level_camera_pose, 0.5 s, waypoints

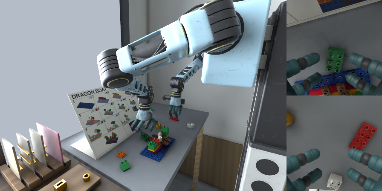R 202 372 864, 0 100 -1, 47 1 88, 40, tips 19 -28 112, 19 28 112, -19 28 112, -19 -28 112. L 6 386 688, 0 100 -1, 74 1 67, 41, tips 19 29 113, 19 -29 113, -19 -28 112, -19 27 112. Base. Camera 421, 0 26 97, 100 0 0
R551593466500600499547501588040t500500500i500500500m500500500r500500500 L501597422500600499574501567041t500500500i500500500m500500500r500500500 B500500500

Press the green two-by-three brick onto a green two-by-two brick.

R554597481500600500581500558040t500499500i500501500m500501500 L501597422500600500574500567041m500499500
